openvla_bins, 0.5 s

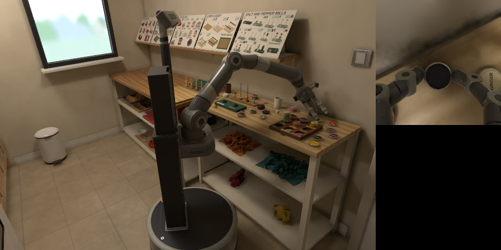R 790 -93 1577, 56 74 36, 5 40 -92, 41, tips 0 -34 176, 30 125 157, 0 31 178, -30 124 157. Base. Camera 675, -8 -90 -42

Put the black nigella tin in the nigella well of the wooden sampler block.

128 123 125 128 128 128 37 128 147 120 128 118 136 128 101 116 128 118 136 128 128 128
